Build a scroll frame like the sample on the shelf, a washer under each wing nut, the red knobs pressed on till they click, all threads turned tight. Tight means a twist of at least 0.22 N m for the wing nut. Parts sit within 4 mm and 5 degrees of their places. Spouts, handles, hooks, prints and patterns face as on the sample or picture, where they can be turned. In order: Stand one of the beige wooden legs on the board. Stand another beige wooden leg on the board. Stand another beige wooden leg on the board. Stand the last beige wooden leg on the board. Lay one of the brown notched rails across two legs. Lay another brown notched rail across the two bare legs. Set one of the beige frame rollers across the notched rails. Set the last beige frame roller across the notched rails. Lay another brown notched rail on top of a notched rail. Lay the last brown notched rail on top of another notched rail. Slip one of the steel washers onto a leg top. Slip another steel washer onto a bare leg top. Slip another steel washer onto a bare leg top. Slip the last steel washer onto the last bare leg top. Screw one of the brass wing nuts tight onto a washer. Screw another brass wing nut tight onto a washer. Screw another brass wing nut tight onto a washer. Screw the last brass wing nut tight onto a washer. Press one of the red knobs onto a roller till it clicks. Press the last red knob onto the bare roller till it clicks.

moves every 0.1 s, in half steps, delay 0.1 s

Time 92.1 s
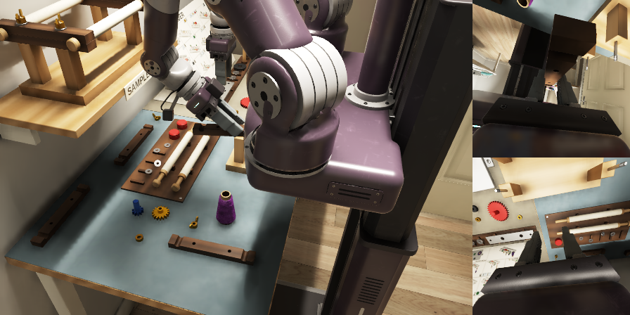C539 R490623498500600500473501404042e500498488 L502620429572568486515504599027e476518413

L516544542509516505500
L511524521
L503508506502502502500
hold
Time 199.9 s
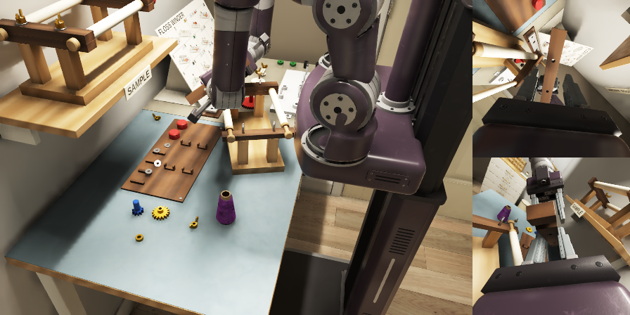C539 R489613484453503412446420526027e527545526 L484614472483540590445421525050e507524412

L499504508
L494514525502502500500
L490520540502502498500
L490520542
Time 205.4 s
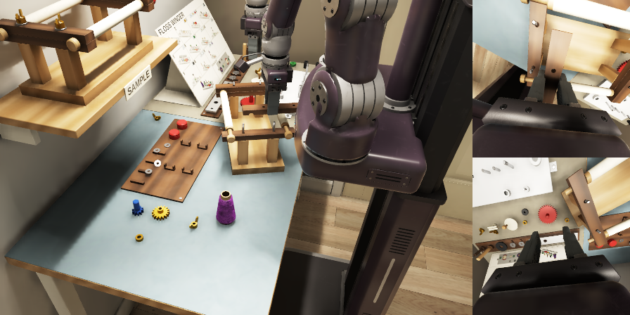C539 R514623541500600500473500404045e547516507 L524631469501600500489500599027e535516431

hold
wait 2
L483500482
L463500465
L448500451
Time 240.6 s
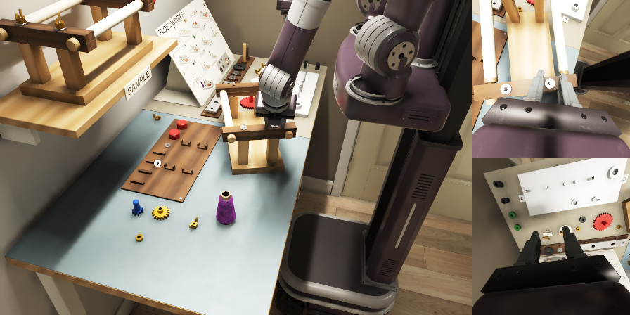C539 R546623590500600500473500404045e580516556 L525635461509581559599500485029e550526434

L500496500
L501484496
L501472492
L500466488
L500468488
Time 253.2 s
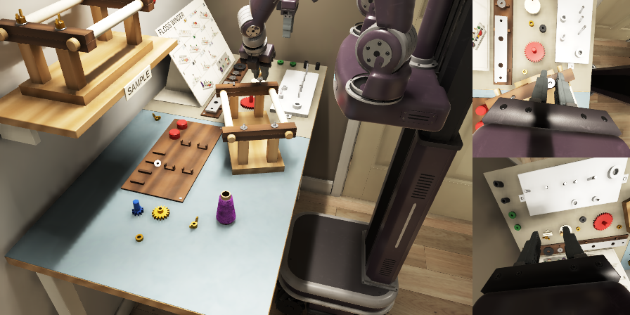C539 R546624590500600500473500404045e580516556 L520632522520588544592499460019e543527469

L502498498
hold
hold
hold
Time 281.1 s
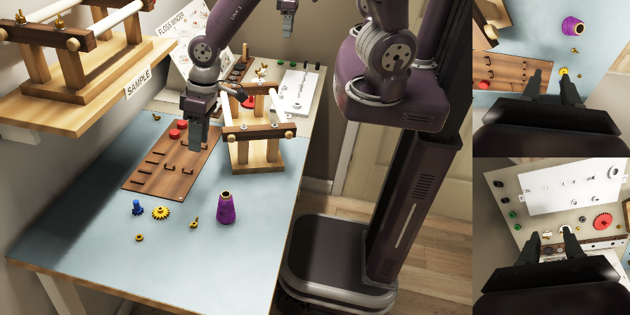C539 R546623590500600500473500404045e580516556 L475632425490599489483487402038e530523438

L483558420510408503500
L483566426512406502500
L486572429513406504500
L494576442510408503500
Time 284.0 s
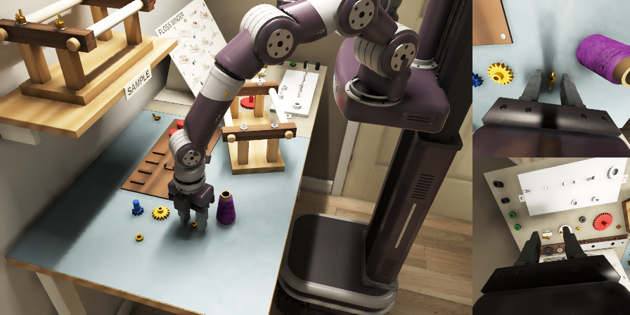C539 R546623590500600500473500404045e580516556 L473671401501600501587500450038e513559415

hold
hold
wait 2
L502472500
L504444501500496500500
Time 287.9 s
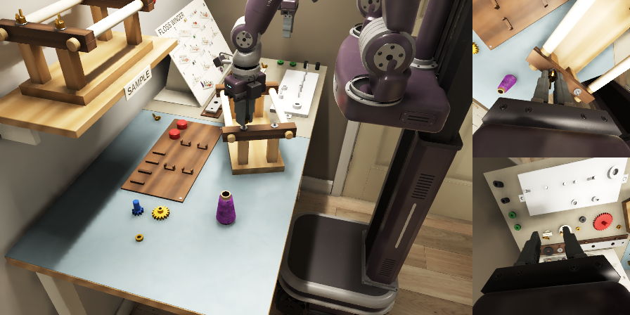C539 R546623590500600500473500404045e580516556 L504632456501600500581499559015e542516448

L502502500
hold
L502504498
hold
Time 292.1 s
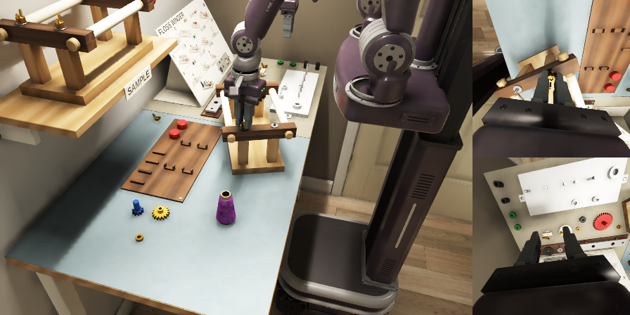C539 R546623590500600500473500404045e580515556 L504635456501600501418500557015e541519448

L504504497500612502500
L504504497500612502500
L502504498500580502500
L502504500500538500530
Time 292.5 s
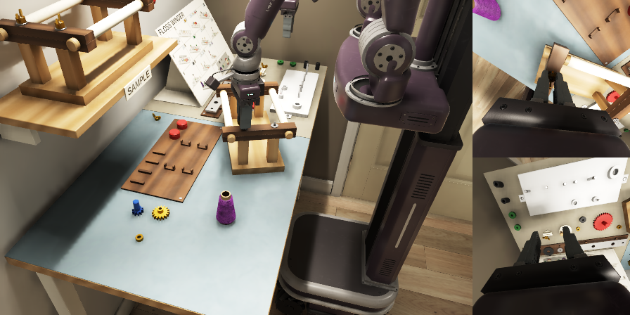C539 R546623590500600500473500404045e580515556 L504635456501600501481499598015e541519448

L502504500500502500500
L502502498500482500500
L502498498500450500500
L504498499500414500500
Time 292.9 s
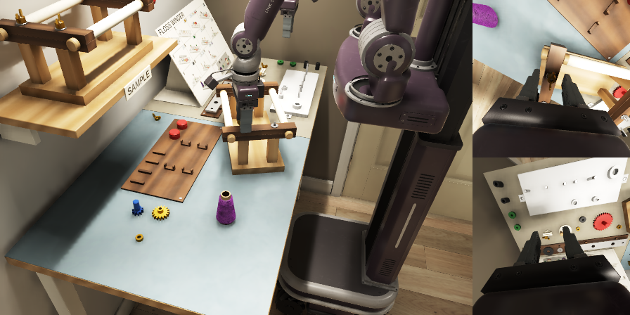C539 R546623590500600500473500404045e580516556 L504635456501600501479499598045e540519448

L504498499500394498500
L502498500500390498500
L500500498500390500500
L502500498500390500500
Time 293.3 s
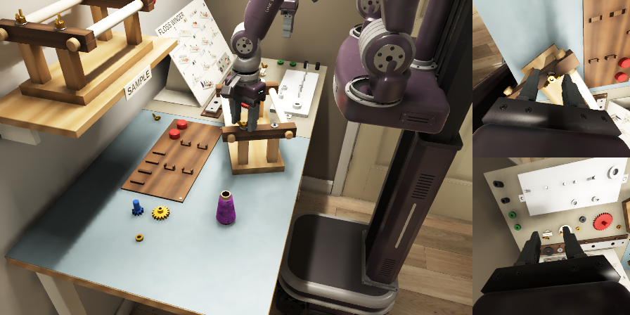C539 R546623590500600500473500404045e580515556 L504635456501600501418500557045e540519448

L502498500500390498500
L502498500500388498500
L502498500500388500500
L502500498500388500500
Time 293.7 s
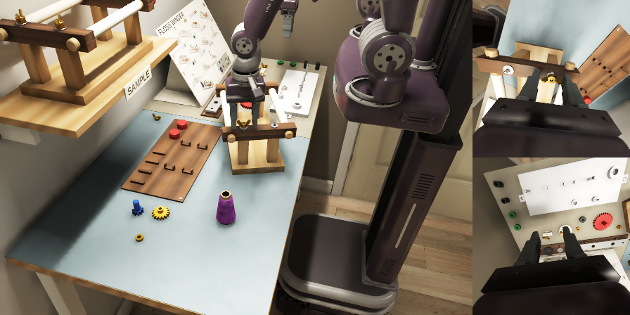C539 R546623590500600500473500404045e580515556 L504635456501600501402501480045e540518449

L502500498500388500500
L502498500500388498500
L502498500500388498500
L502500500500390500500
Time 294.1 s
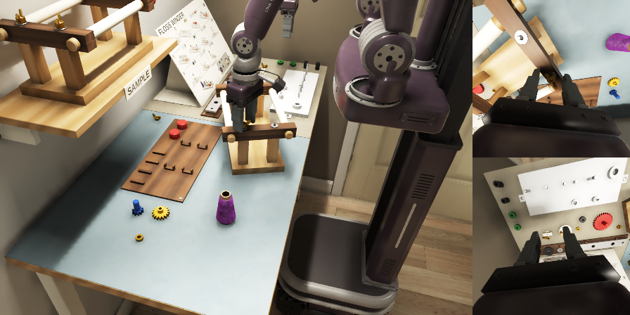C539 R546623590500600500473500404045e580515556 L504635456501600501447501415045e540518449

L502500498500388500500
L502498500500390500500
L502498500500420500500
L502498500500464500500
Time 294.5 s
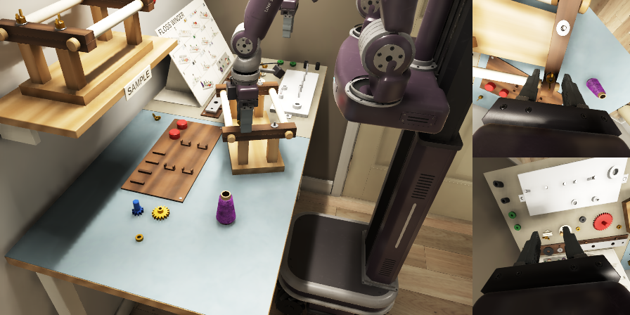C539 R546623590500600500473500404045e580515556 L504635456501600501523500403045e540518449

hold
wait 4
L502500498
hold
L502498498
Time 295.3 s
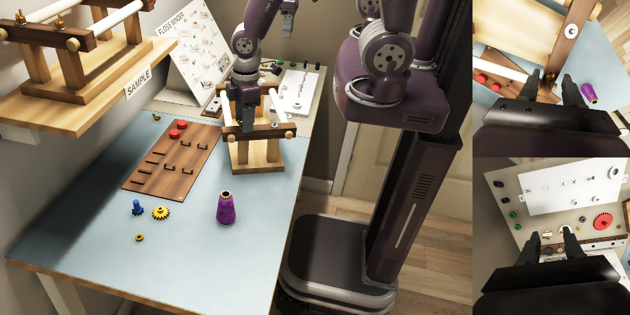C539 R546623590500600500473500404045e580515556 L504636456501600501530500405045e539518449

hold
hold
L502500498500500500464
hold
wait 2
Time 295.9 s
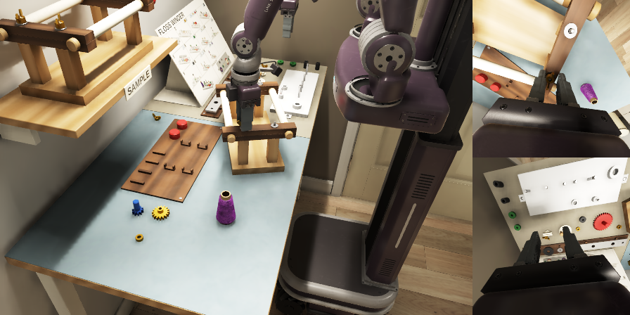C539 R546623590500600500473500404045e580515556 L504636456501600501530500405015e539518449

L502500500500512500500
L502500500500548500500
L502500500502584502500
L502500500502600500500
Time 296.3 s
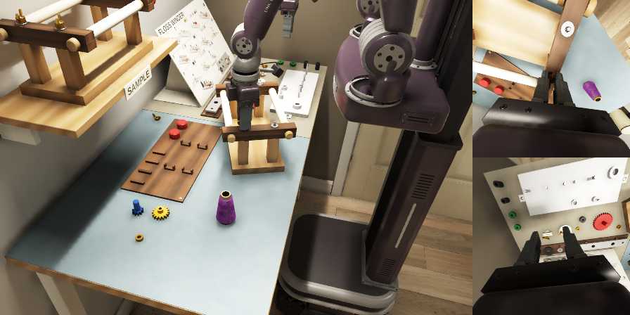C539 R546623590500600500473500404045e580515556 L504636456501600500517500401015e539518449

L502498498500602500500
L502498498500604500500
L502498500500604502500
L502498500500602502500
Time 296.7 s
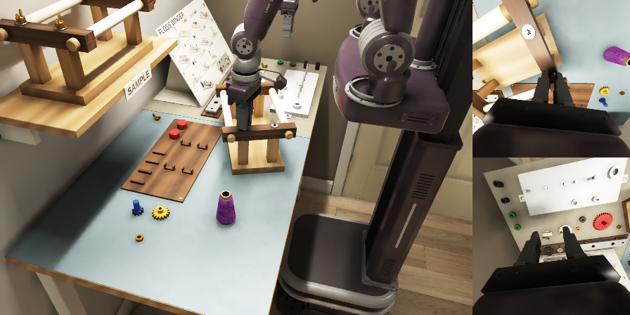C539 R546623590500600500473500404045e580516556 L504636456501600501446501416015e539518449

L502498500500602500500
L502498498500602500500
L502498500500602500500
L502498500500602502500
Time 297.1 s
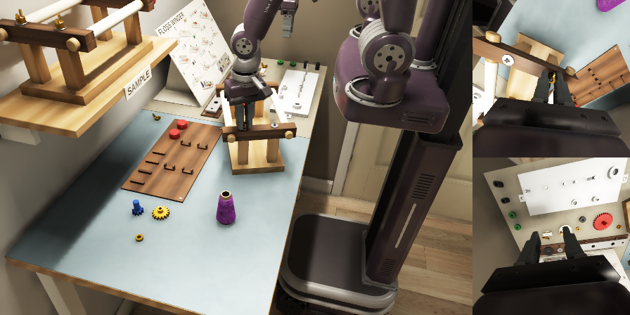C539 R546623590500600500473500404045e580515556 L504636456501600501403501474015e539518449

L502498500500604502500
L502498498500602500500
L502498498500602500500
L502498498500602500500
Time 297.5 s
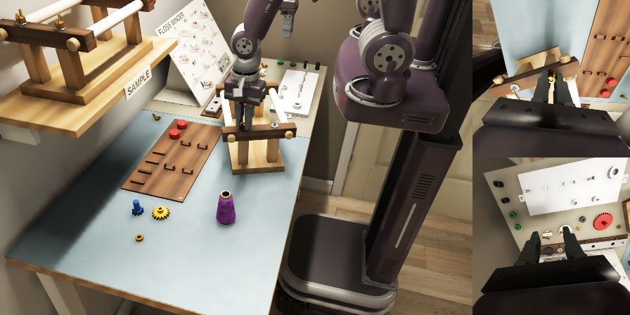C539 R546623590500600500473500404045e580515556 L504636456501600501412500547015e539518449

L504498499500602500500
L504498499500602500500
L504498497500576500500
L502498498500498500500
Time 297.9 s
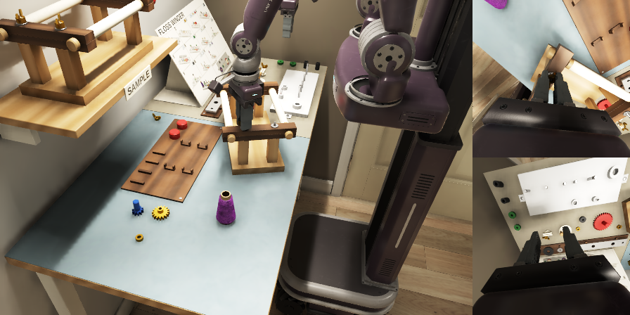C539 R546623590500600500473500404045e580515556 L504636456501600501467500594015e539518449

L502498498500424500530
L502498500500392500500
L502498500500386500500
L502500500500386500500
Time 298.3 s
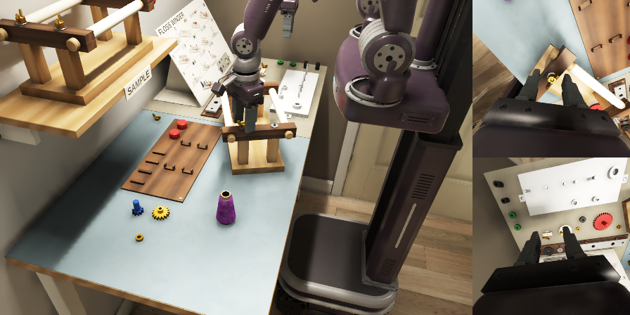C539 R546623590500600500473500404045e580515556 L504636456501600501438500578045e539518449

L502500498500384500500
L502498498500384498500
L502498500500386498500
L502500500500386500500
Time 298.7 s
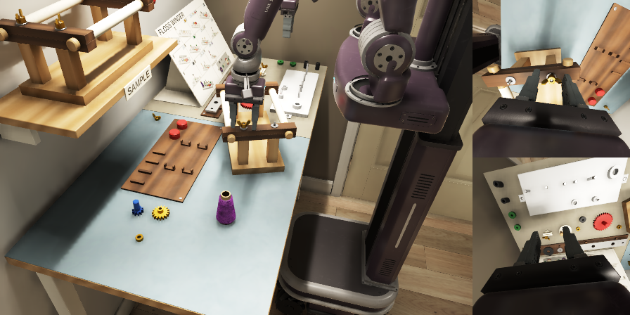C539 R546623590500600500473500404045e580515556 L504636456501600501400501506045e539518449

L502500500500386500500
L502498498500386500500
L502498498500386500500
L502498500500384500500
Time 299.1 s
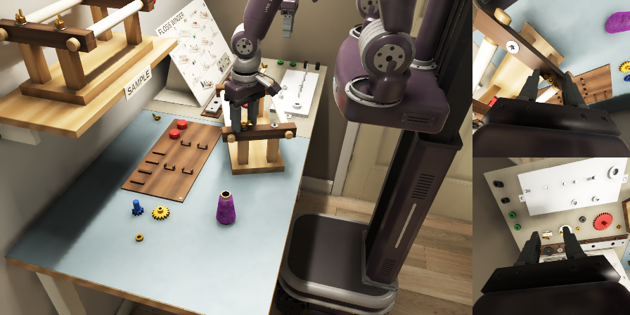C539 R546623590500600500473500404045e580515556 L504636456500600501436501423045e539518449

L502498500502386500500
L502498500502386500500
L502498498500412500464
L502500500500494500500
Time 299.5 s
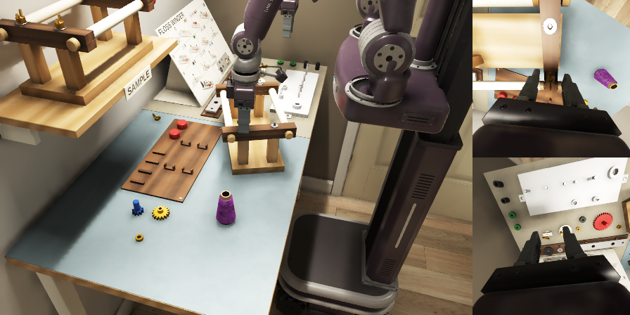C539 R546623590500600500473500404045e580515556 L504636456500600501503501400045e539518449

L502500500500574500500
L502498500500610500500
L502498498500616500500
L502498498500616500500
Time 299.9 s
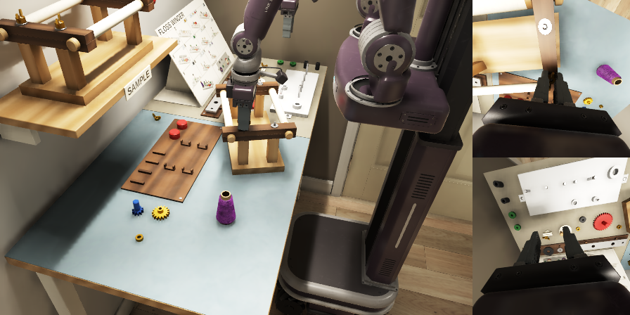C539 R546623590500600500473500404045e580515556 L504636456501600501473501404015e539518449

L502498500500614500500
L502498500500614502500
L502498500500616502500
L502498498500614500500
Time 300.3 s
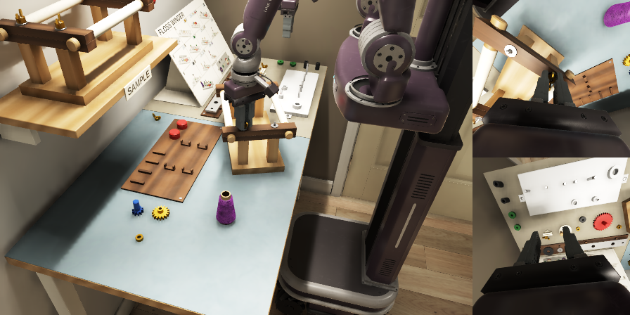C539 R546623590500600500473500404045e580515556 L504636456501600501411501455015e538518449

L502498498500614500500
L502498500500614500500
L504498499500616502500
L504498499500616500500
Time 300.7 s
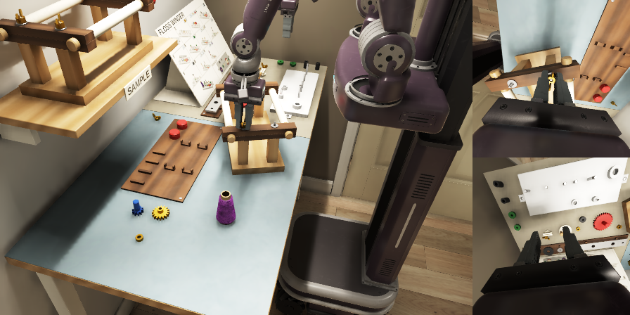C539 R546623590500600500473500404045e580515556 L504636456501600501407500536015e538518449

L504498497500614500500
L502498498500614500500
L502498498500588500500
L502498500500506500500
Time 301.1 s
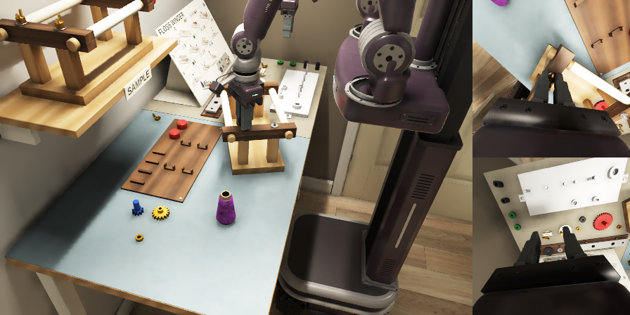C539 R546623590500600500473500404045e580515556 L504636456501600501464500593015e538518449

L502498500500426500530
L502498498500390500500
L502498498500386500500
L502498500500386500500
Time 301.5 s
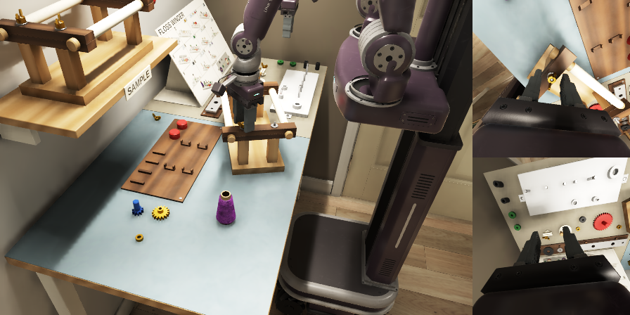C539 R546623590500600500473500404045e580515556 L504636456501600501437500578045e538518449

L502498500500386500500
L502498500500386500500
L502500498500386500500
L502500500500386498500
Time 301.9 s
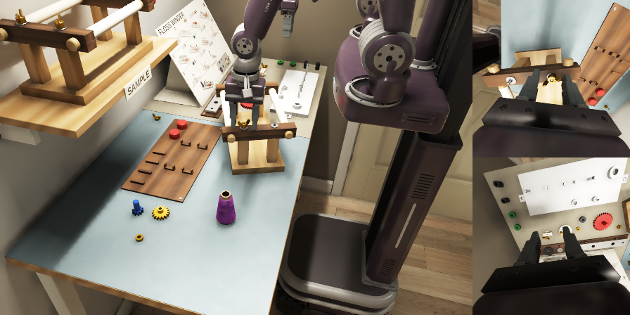C539 R546623590500600500473500404045e580515556 L504636456500600501400500506045e538518449

L502498500502386498500
L502498500500384500500
L502498498500386500500
L502498498500386500500
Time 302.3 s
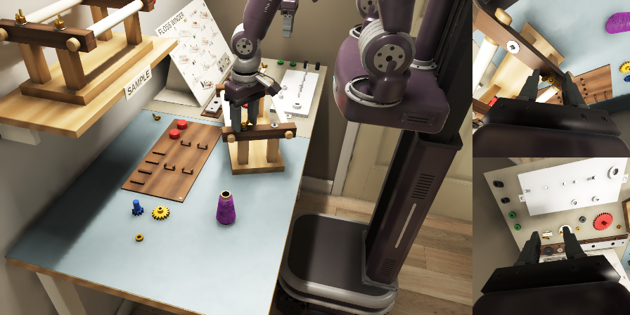C539 R546623590500600500473500404045e580515556 L504636456501600501428501430045e538518449

L502498498500386500500
L502500500500386500500
L502500500500400500500
L502498500500440500500
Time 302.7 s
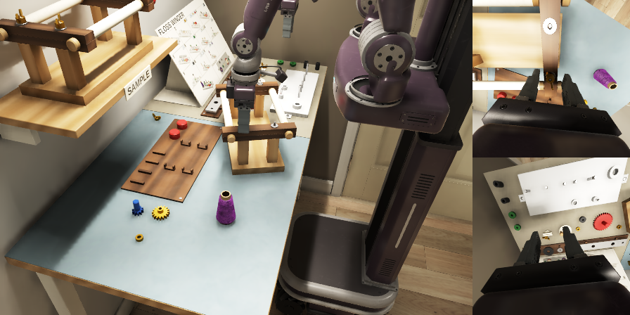C539 R546623590500600500473500404045e580515556 L504636456500600501503501400045e538517449

hold
hold
L502500498502502500463
hold
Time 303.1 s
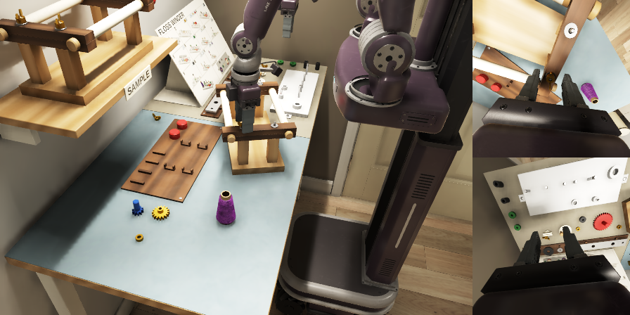C539 R546623590500600500473500404045e580515556 L504636456500600500529500404045e538517449

L502500500500500500500
hold
L502500500500502500500
L502500500500534500500
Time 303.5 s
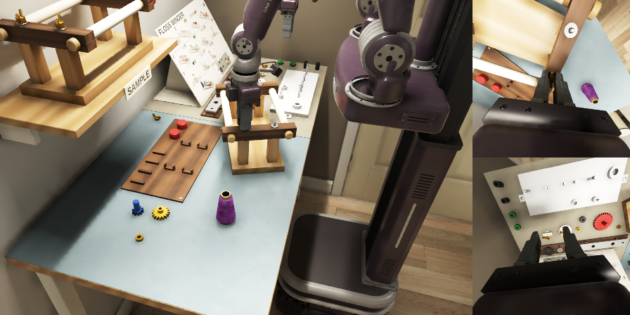C539 R546623590500600500473500404045e580515556 L504636456501600501529500404015e538518449

L502500500500578500500
L502500500500606500500
L502500498500612500500
L502500498500614502500
